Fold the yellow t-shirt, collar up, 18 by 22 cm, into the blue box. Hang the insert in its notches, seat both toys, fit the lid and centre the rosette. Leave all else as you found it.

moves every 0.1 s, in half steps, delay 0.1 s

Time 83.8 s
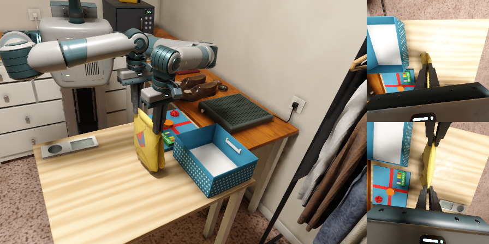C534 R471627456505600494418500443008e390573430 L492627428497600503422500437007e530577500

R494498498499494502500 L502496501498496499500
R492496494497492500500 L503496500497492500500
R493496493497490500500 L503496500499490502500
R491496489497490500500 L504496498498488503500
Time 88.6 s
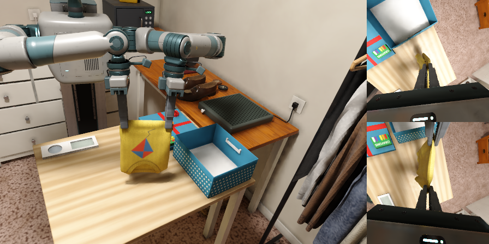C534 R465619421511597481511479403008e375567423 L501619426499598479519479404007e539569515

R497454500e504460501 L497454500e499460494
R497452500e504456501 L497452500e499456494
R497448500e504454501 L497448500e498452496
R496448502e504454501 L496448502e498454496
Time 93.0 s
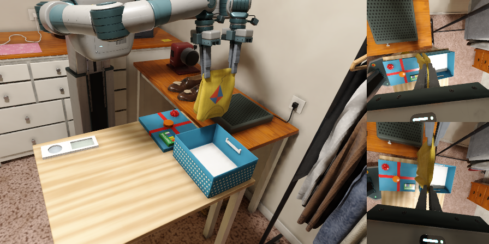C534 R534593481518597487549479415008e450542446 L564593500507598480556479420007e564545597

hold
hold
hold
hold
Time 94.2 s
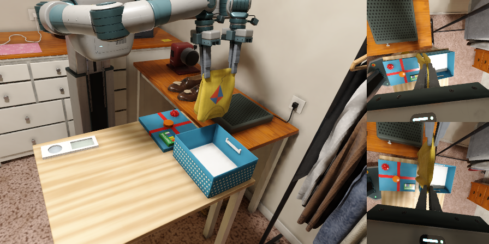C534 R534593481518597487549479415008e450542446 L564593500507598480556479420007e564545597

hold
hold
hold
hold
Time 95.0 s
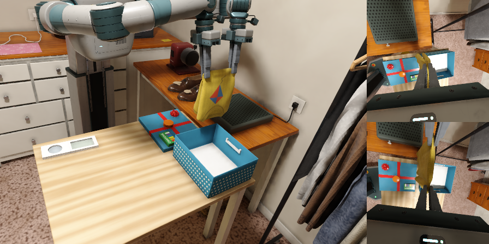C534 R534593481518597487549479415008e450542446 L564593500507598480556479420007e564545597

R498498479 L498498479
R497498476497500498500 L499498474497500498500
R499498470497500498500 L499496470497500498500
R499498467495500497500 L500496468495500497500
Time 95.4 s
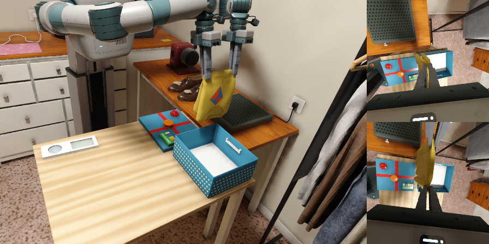C534 R534593477519597485549478415008e449542445 L564594496508597479555478420007e564545594

R500498463495500497500 L501496464495500497500
R499498460495500497500 L502498460493500495500
R501498454495502497500 L503498455493498495500
R503500451493502495500 L503500451493500495500
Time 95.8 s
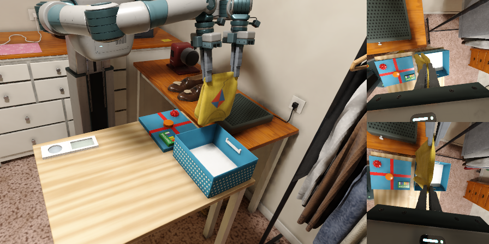C534 R535593471520596483548475416008e447542443 L565593490510597476555475420007e563545590

R504500446493502495500 L507500446493500495500
R506500443492500494500 L508500444493500495500
R509500440492500494500 L509500440492500494500
R510500438491500496500 L510500438492500494500
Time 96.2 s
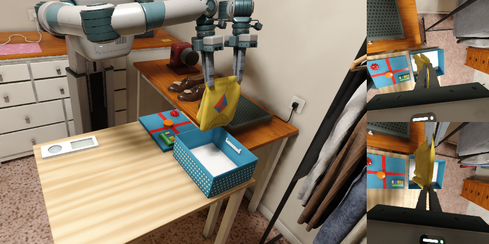C534 R536594462523595479547470417008e445542441 L567594481512596473554471421007e562546584

R511500437491502496500 L511500437490500493500e488500452
R513502438492500494500 L514500436490500493500
R513502438492500494500 L515500437490500493500
R515502437490500493500 L517500438489500495500
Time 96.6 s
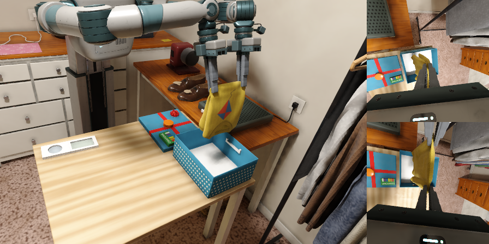C534 R539594452525594475546466418008e443543440 L569594471514594469553466422007e560546576

R518500437489502492500 L518500437487498493500
R519500435486502492500 L521500436486498492500
R519502435484500491500 L521502436485498490500
R519502435484500491500 L522504435485500490500
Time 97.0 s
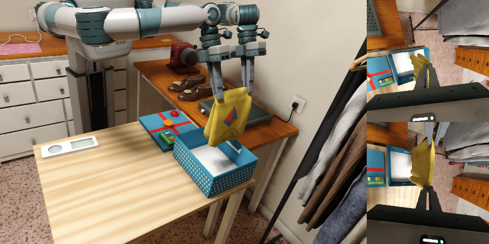C534 R543595440528591468543458420008e442544438 L573595459518591462552459425007e558547569

R521504436485500490500 L522504435485500490500
R522504435485502490500 L524504436484500491500
R523506437485500490500 L524504439483498490500
R524506439484500491500 L525504441483498490500e487516466
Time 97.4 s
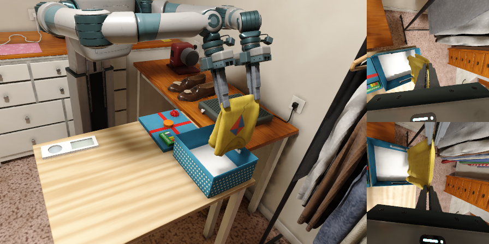C534 R547596430533586462541451423008e441546438 L577596449522587456550451428007e556550563

R526504443485500490500 L525504441484500488500
R527506445485500490500 L527504445485500490500
R524506449487500491500 L526508447487500491500
R524506449486500492500 L526508450486498492500
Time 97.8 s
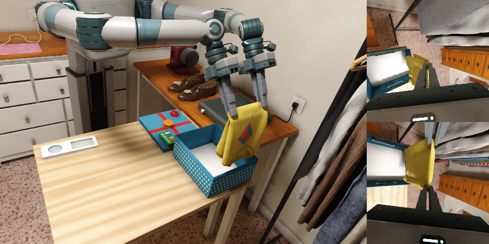C534 R552598419537581454538441428008e442548438 L582598438527581448547441434007e554552558

R526506450487502493500 L528506451486498492500
R528508451489502492500 L526506453487500491500
R525508454489500492500 L528508454489500492500
R524510456489500492500 L524510456489500492500
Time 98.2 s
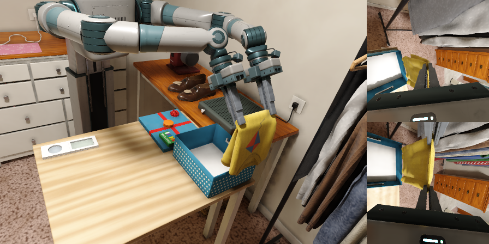C534 R557599410540576449535435432008e444550439 L588599429531576443544435438007e552556552

R520510462489500492500 L522510462489498492500
R518514468489500492500 L515512469489500492500
R511518478 L511518481490500493500
R507524487493500495500 L507522487
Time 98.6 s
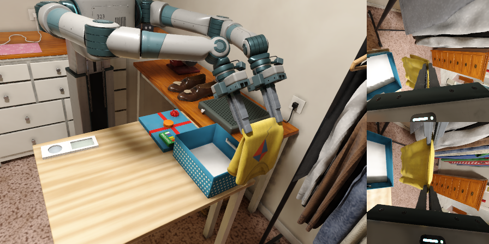C534 R561601404543571445532431436008e446553440 L591601423534572439542430442007e549559548

R502528494 L503528492
R501532496 L501532496496498499500
R500536497498500499500 L500536497e494520488
R500538497 L500538500
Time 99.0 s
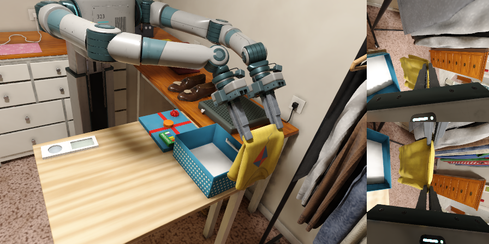C534 R562606402544569443531428438008e447557440 L593606420535569437541428444007e549563546

R498538499498500499500 L498538499498500499500
R498536499 L498536499
R497536500 L497536500
R497534500498500499500 L499534502
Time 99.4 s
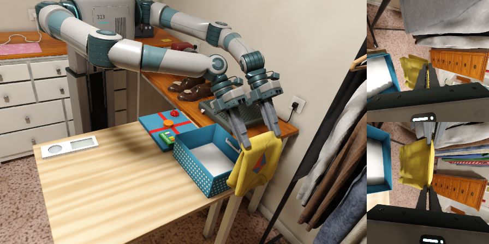C534 R563613401545569442531428438008e447561440 L593613420535568436541427445007e548566546

R497530500 L499530502498500499500
R499526502 L499526502
R496522502 L496522502
R496518502 L496518502
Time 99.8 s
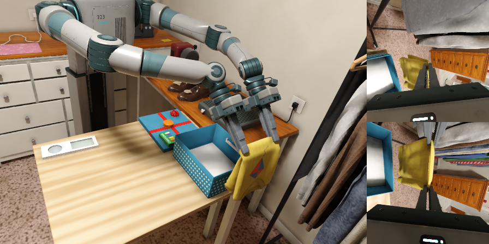C534 R563620401545568442530427438008e447564441 L593620420535568436541427445007e548570546

R496510502 L496510502
R497504500
hold
hold
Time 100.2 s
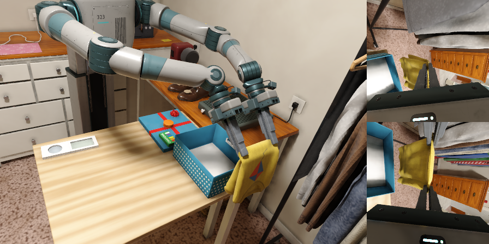C534 R563622401545568442530427438008e447566441 L593622420535568436541427445007e548572546

hold
hold
hold
L498496503
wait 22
R494496505 L495496507
R491496509502500501500 L492496511502500501500
R490496515 L488496516
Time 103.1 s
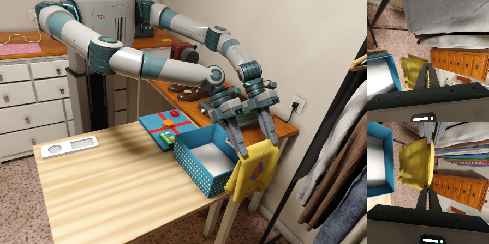C534 R563622401545568442530427438008e447566441 L593622420535568436541427445007e548571546

R487496518503500502500 L487494518503500502500
R485496521505500503500 L485494521506500502500
R484496523507500505500 L485494524508500503500
R481496526507500505500 L483496527508500503500
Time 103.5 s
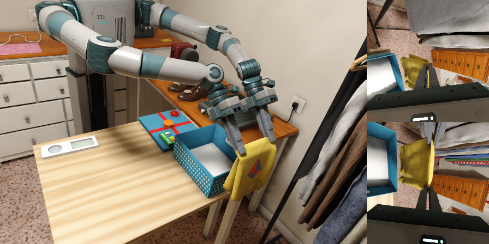C534 R562622403544569443531429437008e446565440 L592622422534569437541428444007e550571549

R479496529508500506500 L481498530508500506500
R477498533508500506500 L477498533508500506500
R476498534510500507500 L477498535510500507500
R477500535510500507500 L476498537511500505500
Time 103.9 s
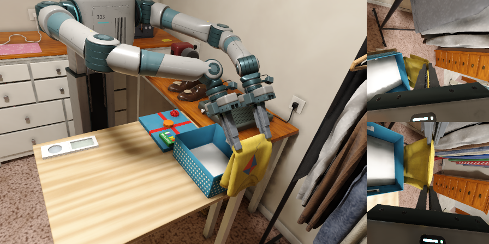C534 R558622408542573446534433434008e445564439 L589622427532574441543433440007e551569552

R477498535510500507500 L476498537511500505500
R477500535511500505500 L476500537511500505500
R476498534511500505500 L477500535510500507500e505486506
R477500533511500505500 L478500534510502507500e504488508
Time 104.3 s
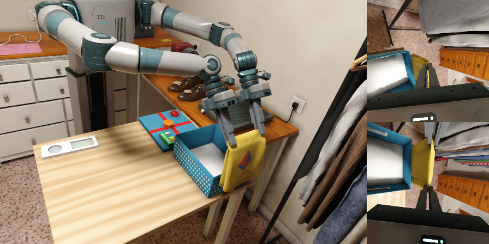C534 R555622414539578451536438430008e444563437 L585622433530578445546438436007e553568555

R477502533510500507500 L477502533510502507500
R477506533510500507500 L477506533510500507500
R478510534510500507500 L478512534511500505500
R480514532510500507500 L480514532511500505500
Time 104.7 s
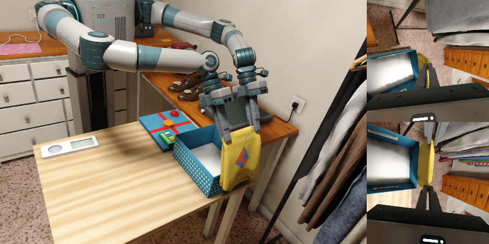C534 R551623419536582456538444427008e442562436 L582622438526582450547443433007e555565558

R480516532510500507500 L480514532511500505500
R478518531510500507500 L480516532510500507500
R478518531510498507500 L478518531510500507500
R479520529511498505500 L479520529510500507500
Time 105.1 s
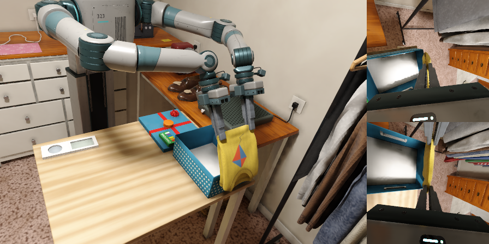C534 R549625424533585460540449424008e442562436 L579625443524585454549448430007e556566560

R480522528511500505500 L482520529509500504500
R480522528509500504500 L482522529509500504500
R481522526508500506500 L483522527509500504500
R481524526508500506500 L483524527510500507500
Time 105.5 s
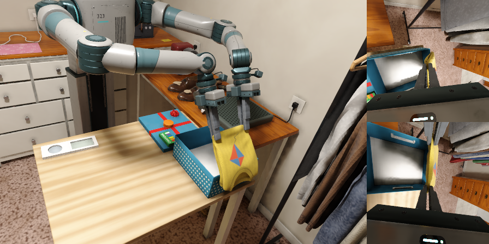C534 R545629429530589466542455421008e441564435 L576629448521589459551454427007e557567562

R483526524510500507500 L481526526510500507500
R483530524510500507500 L483530524508500506500
R483532524508500506500 L483532524509500504500
R483534524509500504500 L483534524509500504500
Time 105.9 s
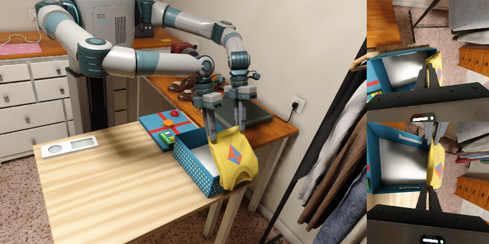C534 R543634434527592471544461419008e441567435 L573634453517592464552460425007e557568563

R484534523509500504500 L484534523511500505500
R485534521509500504500 L484534523510500507500e495512489
R485536521508498506500 L485534521510500507500
R485536521508498506500 L487534522508500506500
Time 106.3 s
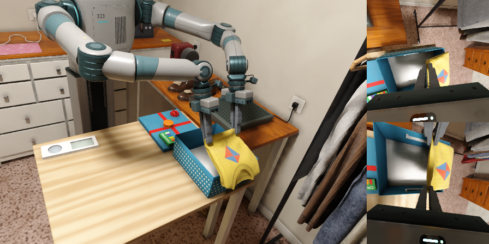C534 R540640437524594475545466417008e440570435 L571640456514594469553466423007e557571563

R485534521508500506500 L488532521508502506500
R486534520508500506500 L486534520509502504500
R486534520507500505500 L486536520508500503500
R487536518508500503500 L487536518508500503500
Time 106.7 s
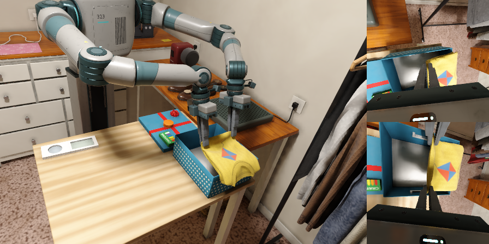C534 R538647441521596480546472416008e441574436 L569647460511596473554472421007e557573563

R487534518508500503500 L487536518507500505500
R487536515508500503500 L488534516507500505500
R487536515507498505500 L488536516507500505500
R488536516507498505500 L488534516508500503500
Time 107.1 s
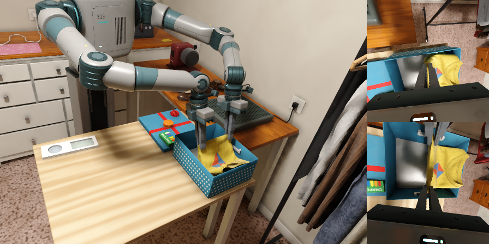C534 R536653444519597484547477415007e440578436 L567653463509597477555476420007e556576563

R488532516507500505500 L488534516508500503500
R488532516507500505500 L488532516508500503500
R488530516505500503500 L488532516507500505500
R490530515506500502500 L488528516505500503500e495512494
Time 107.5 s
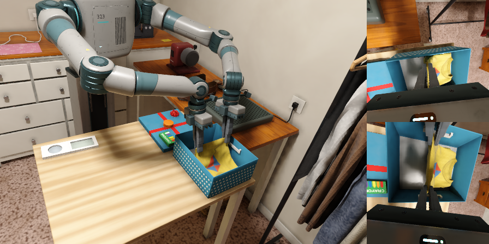C534 R535659446517598487548481414007e441582437 L565659465507598481555480419007e556579562

R490528515 L490526515505500503500
R488528513503500502500 L490524515
R488526513503500502500 L490526515503500502500
R490524515505500503500 L490526515504500501500
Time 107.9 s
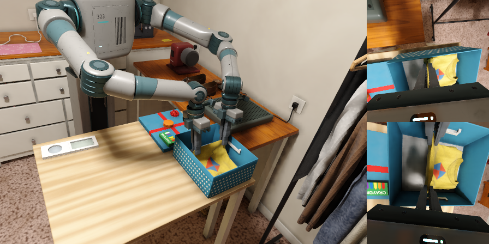C534 R534664448516598490548484414007e440585438 L564664467505599484555484418007e555581562

R490524515 L491526516504500501500
R491522513503500502500 L491522513503500502500
R490520510503500502500 L492518511503500502500
R493516510 L493514510503500502500
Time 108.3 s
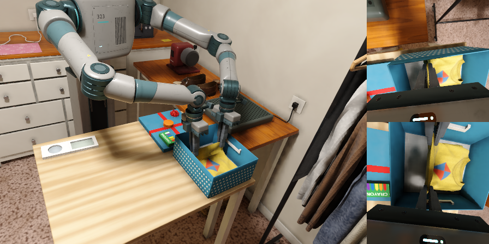C534 R532670451514599493549487414007e440588438 L562669470504599486555486418007e555584563

R493514510503500502500 L493514510
R494512508 L493512510503500502500
R493508507 L494510508
R494506505 L494506505
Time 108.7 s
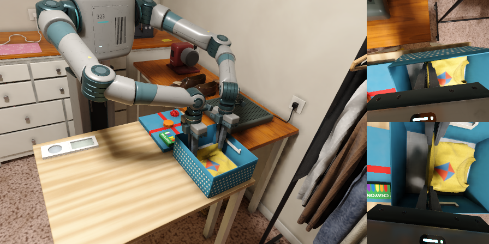C534 R531672452513599494549489413007e440589439 L562672471503599487555488418007e555585563

R495504504503500500500 L495504504
hold
R496500502 L498500503
hold
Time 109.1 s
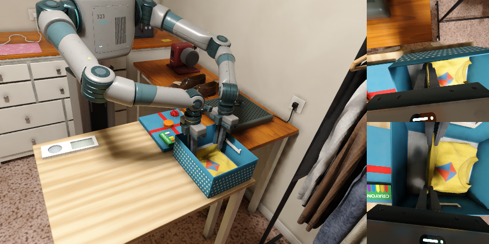C534 R531674453512599495549490413007e440590439 L561674472502599488556489418006e555586563

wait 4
L498498499
hold
hold
hold
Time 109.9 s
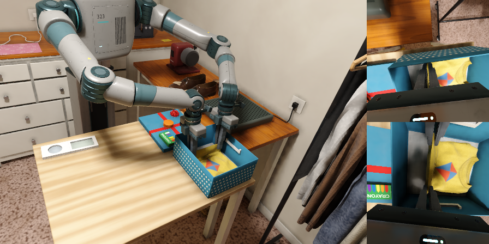C534 R530674453512599496549490413007e440590439 L561674472502599488556489418006e555586563

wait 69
R496500502 L498500503503500500500
R495504507502500501500 L495502507504500501500
R493508510503498502500 L493506510
R491512513505498503500 L491510513505500503500
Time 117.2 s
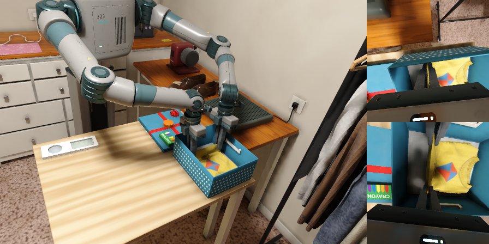C534 R530674453512599496549490413007e440590439 L561674472502599489556490417007e554586562

R490512515505500503500 L488512516505500503500
R488512516507500505500 L488512516507500505500
R488512516507500505500 L488512516507500505500
R487510515507500505500 L488512516508500503500
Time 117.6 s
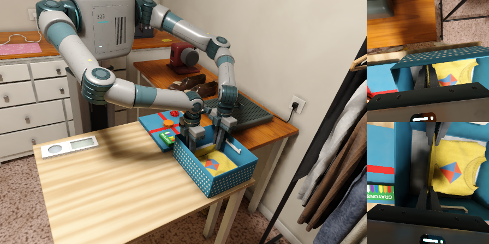C534 R529677456510600499549495413007e440592440 L559677475499600492556494417007e554587562

R488510513507500505500 L490510515508500503500
R489508512 L491508513508500503500
R490506510506500502500 L492506511
R493504507504500501507 L494504508503500502507
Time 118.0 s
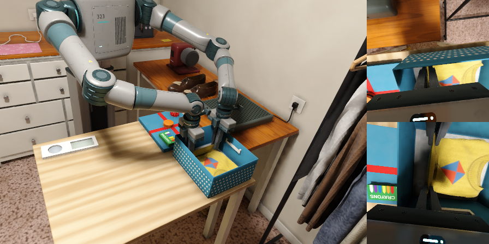C534 R527679458507600503550499413008e440594440 L558678477497600496556498417007e554588562

R495502504 L494502505
hold
L497498500
hold
hold
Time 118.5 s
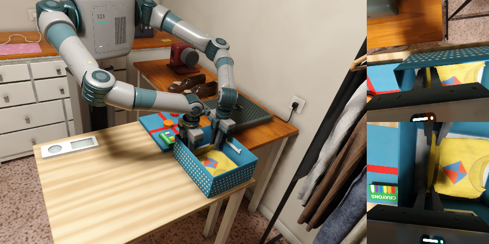C534 R527679459507600504550500413015e440594440 L558679477496600497556500417014e553589562

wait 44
R497498500500500500508 L497498500500500500508
hold
hold
hold
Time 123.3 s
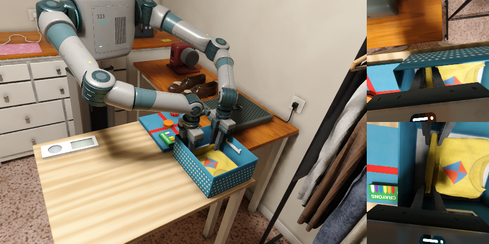C534 R527679459507600504550500413023e440594440 L558679477496600497556500417022e553589562

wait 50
R498496503 L498496503502500501500
R498496503502500501500
R497494505503500502500 L495494504503500502500
R495494504505500503500 L494494505506500502500
R494494505507500505500 L494494505508500503500
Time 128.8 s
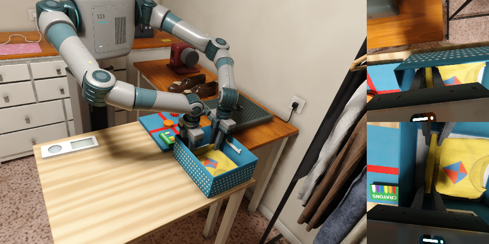C534 R527679459506600506550502413023e440594441 L557679478495600499556501417022e553589561

R494494508507498505500 L494494508508500503500
R493496510509498504500 L494496508508500506500
R492496511509500504500 L492496511508500506500
R492496511509500504500 L492496511508500506500
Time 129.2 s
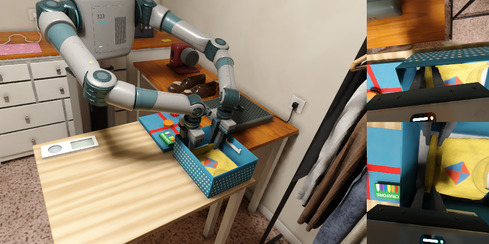C534 R526679460503599510550507414023e441594441 L557678479493600503556507417022e552589559

R491498513508500506500 L490498515509500504500
R490500515508500506500 L490498515509500504500
R488500516508500506500 L488500516509500504500
R491500513507500505500 L491500513507500505500e492498480
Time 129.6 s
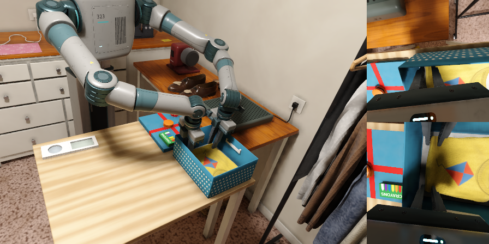C534 R525679462500599515550513414023e441595442 L555678481490599508555513418022e551589557

R493496510505500503500 L491498509505500503500e493496483
R494488505502500501500 L497486505502500501500e497492493
R496476502498500499500 L498474503498500499500
R498460499495500497500 L499460502495500497500
